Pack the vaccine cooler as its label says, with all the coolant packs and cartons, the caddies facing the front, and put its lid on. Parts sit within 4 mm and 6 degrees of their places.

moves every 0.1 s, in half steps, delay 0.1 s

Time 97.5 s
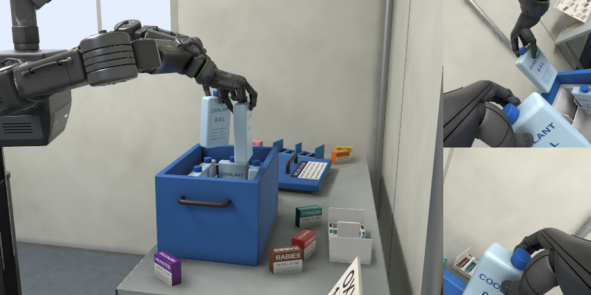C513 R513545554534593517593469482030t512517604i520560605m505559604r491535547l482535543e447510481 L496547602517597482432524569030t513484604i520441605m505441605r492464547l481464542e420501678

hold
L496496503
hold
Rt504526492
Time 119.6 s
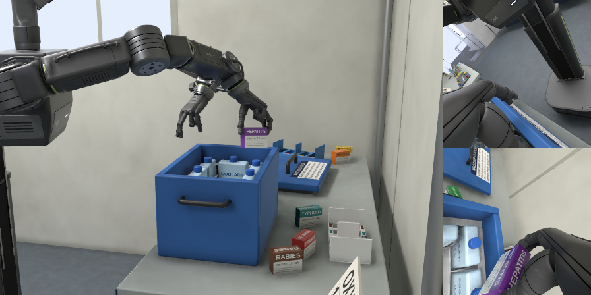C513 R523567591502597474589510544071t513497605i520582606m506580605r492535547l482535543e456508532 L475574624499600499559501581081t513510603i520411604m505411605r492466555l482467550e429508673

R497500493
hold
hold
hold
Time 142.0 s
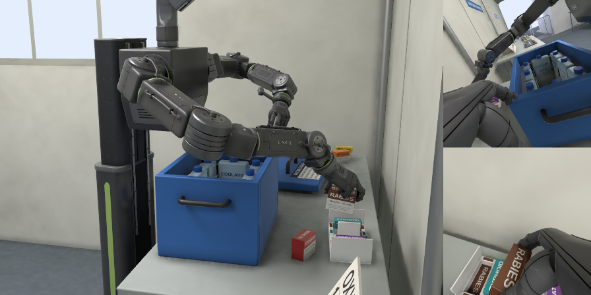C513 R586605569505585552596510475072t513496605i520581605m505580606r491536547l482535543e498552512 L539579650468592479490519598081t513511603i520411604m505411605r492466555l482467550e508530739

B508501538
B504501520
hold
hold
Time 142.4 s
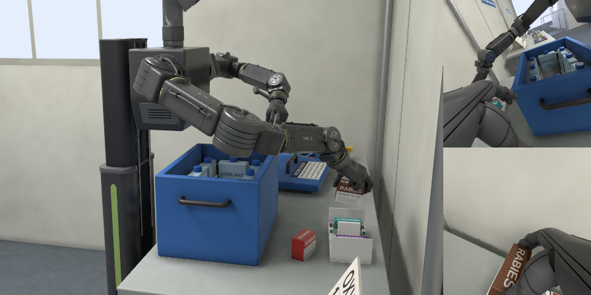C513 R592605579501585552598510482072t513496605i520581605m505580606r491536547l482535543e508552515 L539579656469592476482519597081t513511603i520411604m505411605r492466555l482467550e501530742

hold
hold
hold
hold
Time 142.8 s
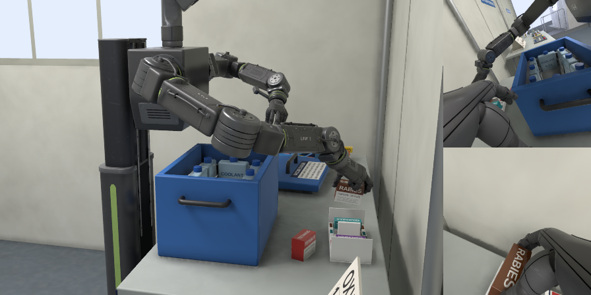C513 R591605579501585552598510482072t513496605i520581605m505580606r491536547l482535543e508552515 L539579656469592477483519597081t513511603i520411604m505411605r492466555l482467550e502530742

hold
R498500498 L498504498
R498514500 L498528500
R500530502502500500500 L498558500
R500544502504500499500 L498592500
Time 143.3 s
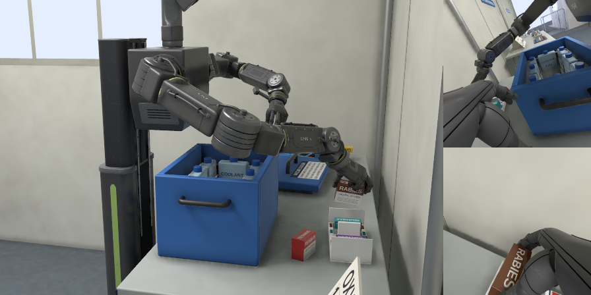C513 R591606579502585552598509482072t513496605i520581605m505580606r491536547l482535543e508553515 L539581656469592477483519597081t513511603i520411604m505411605r492466555l482467550e502530742

R498554502 L498616500
R495562505 L498630500500498498500
R493566505502502498500 L498630500e552526474
R493556505 L496614501e544536475
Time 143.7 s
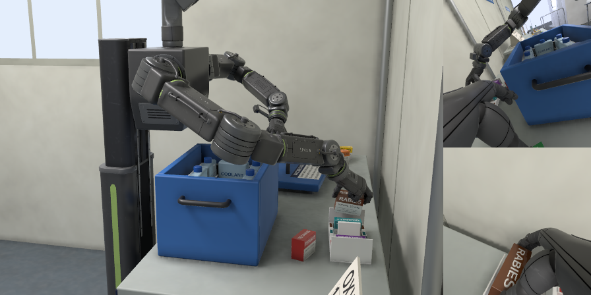C513 R592616580502584554598510482072t513496605i520581605m505580606r491536547l482535543e508559518 L539602656469592476482519596081t513511603i520411604m505411605r492466555l482467550e511532739

R494540503 L496588501e533536480
R496524499500500500500 L496552501e522520486
R497512496
R501506494
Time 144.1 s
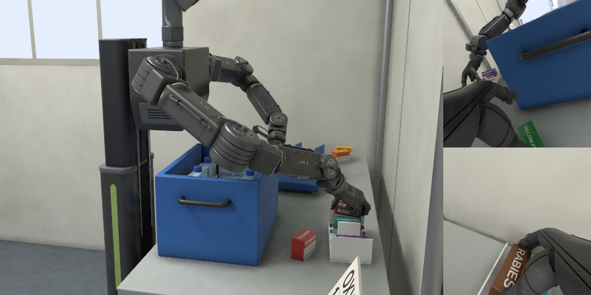C513 R591623580502584554598509482072t513496605i520581605m505580606r491536547l482535543e507562520 L539617656470592476482519596081t513511603i520411604m505411605r492466555l482467550e516536736

R502504491
R503504493
R503506493
R500508498496500499500
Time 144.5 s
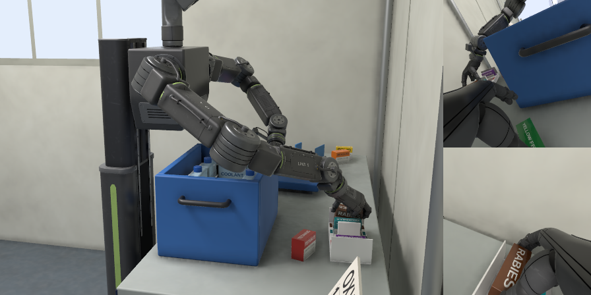C513 R592624579502584554598509482072t513496605i520581605m505580606r491536547l482535543e508562521 L539617656470592476482519596081t513511603i520411604m505411605r492466555l482467550e516536736

R498512500491500498500
R495514507483500497500
R492516514477500494500
R491514518472500493500
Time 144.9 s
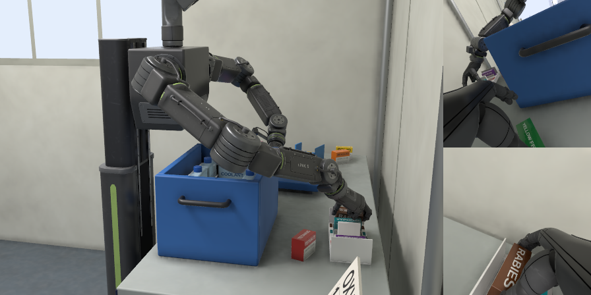C513 R592627580503587549598507481072t513496605i520581605m506580606r491536547l482535543e508564523 L539617656470592476482519596081t513511603i520411604m505411605r492466555l482467550e516536736

R491512518472498493500
R494508513481498495500
hold
Rt499510501i501496501
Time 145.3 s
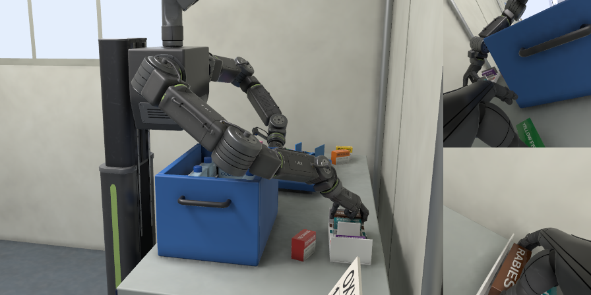C513 R591629582506593536598500482072t513496605i519581605m505580606r491536547l482535543e509566525 L539617656470592476482519596081t513511603i520411604m505411605r492466555l482467550e516536736

hold
hold
Rt500504501i500498500m500496500 L500518498
Rt500499500i499500500m499500500 L502538498
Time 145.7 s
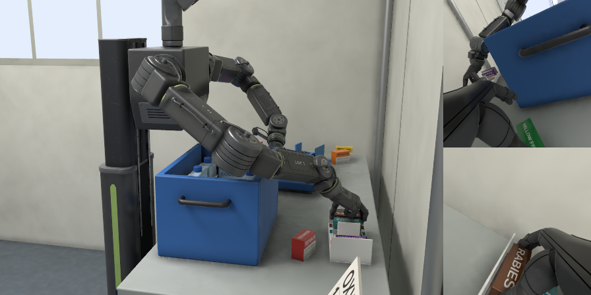C513 R591630582506593535598500482071t513497605i520581606m505580606r491536547l482535543e509566525 L539617656470592476482519596081t513511603i520411604m505411605r492466555l482467550e516536736

R498496498t501499500i499501500m500501500 L502556498502498500500
R498492498t501499500i500502500m500502500 L500564498t500498501i500503501m500503500
R498474498t500499500i500502500m500502500e504484491 L498560498t500496501i500504501m500502500
R496452499t500501500i500499500m500499500e505474483 L498550498500500500500t500492503i500506502m500504501r500500498l500500498
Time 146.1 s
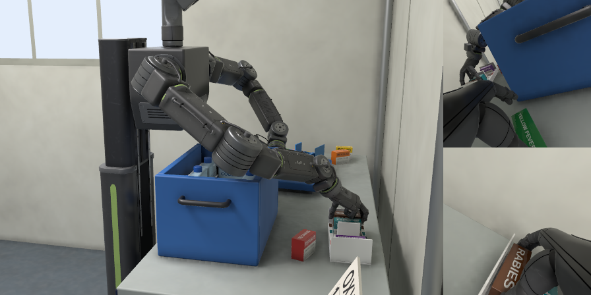C513 R591629582506593535598500482075t514494604i520583605m505582606r491536547l482535543e509565525 L540627656470592476481519596081t513510603i520412605m505412605r492466555l482467550e520542733

R490436492500490498500t500497499i500504499m500506500r500500501l500500501e502460469 L498530498t500497501i500505500m500504500r500500501l500500501
R480430481500478500500t500496499i500505499m500507500r500499503 L498514498t500501500i500502500m500505500r500500501l500500501
R467440467500464500500i500506499r500497504l500498504 Li500499500r500500501l500500501
R458454459500458500500t499497499m500503499r500498505l500499503 Li500499500m500505500
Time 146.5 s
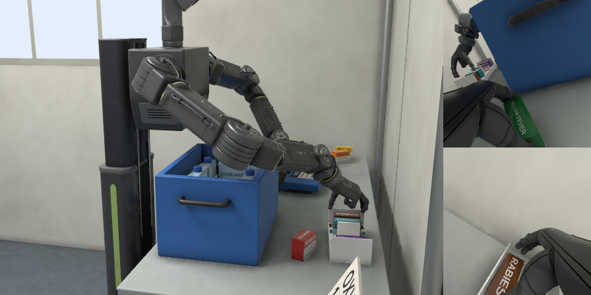C513 R589618581504593536599500489081t513491604i520587605m505588606r491535548l482535544e508557518 L539632656469592476481519596079t513508604i520415605m505417605r492466556l482467550e521544731

R450470452500454500500r500499503l501498503 L498500500m500505500
R446480449500452500500r500500502l501499503 Lm500501500
R443486446500452500500r500500502 Lt500493502i499503501m500501500
R443490446500452500500 Lt500488503i499505502m500503500r500500498l500500498
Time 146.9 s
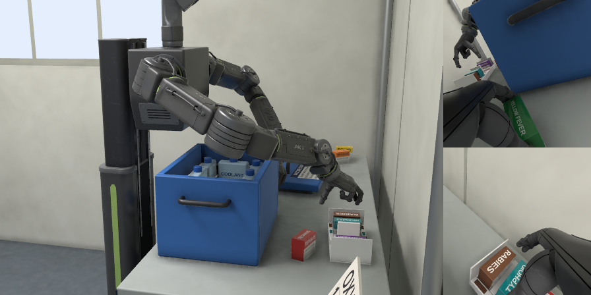C513 R582614573496594535599500513081t513490603i520589604m505589605r491534552l482533547e504551510 L539632656470592476481519596080t513509604i520413605m505419605r492466556l482467550e521544731

R443494446500452500500r500500502l500500501 Lt500485503i499507502m500506500l501500498
R443496448500452500500l500500501 Lt500488502i500508502m500507500r500500497
R441498448500452500500 Lt500490502i500510502l501499498
R443500448500452500500r500500501 Lm500508500r500500498
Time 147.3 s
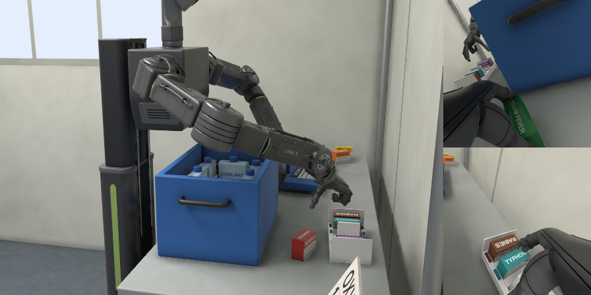C513 R571612563485594531590500543081t512489603i520589604m505589605r491533555l482532549e495547503 L539632656470592476481519596074t513503605i520414605m505419605r492466553l483467548e521544731

R443504448500452500500 Lr500500498l500500498
R444508449500452500500 Li499506502m500507500r500500498l500500498
R444514451500452500500
R449520455500454500500 Lr500500498l500500498
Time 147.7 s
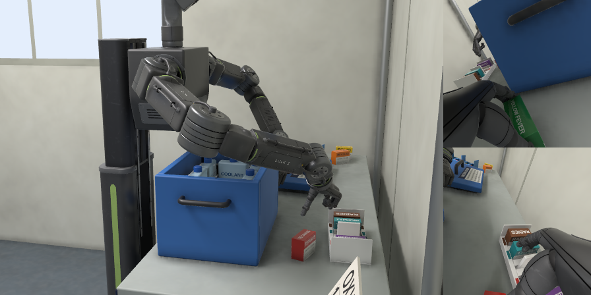C513 R562613555478594526577500564081t512489603i520589604m505589605r491533555l482532550e490549500 L539632656470592476481519596075t512505605i520414605m505419605r492466551l482467546e521544731

R461526465500462500500
R473528477500470500500
R486520490 Li499509502r500499498l500499499
hold
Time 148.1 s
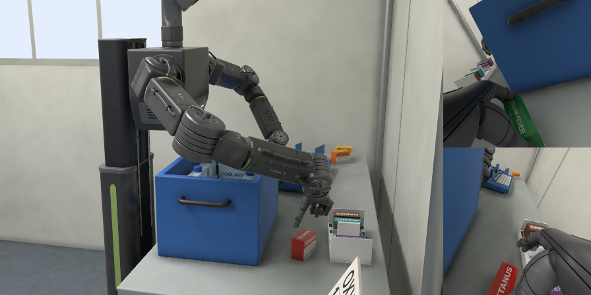C513 R555618548473594520558499582081t512489603i520589604m505589605r491533555l482532550e488552501 L539632656470592476481519596076t513504605i520413605m505419605r492467549l482467544e521544731

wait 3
Lr499499499l500499499
hold
R498498500500498500500
hold
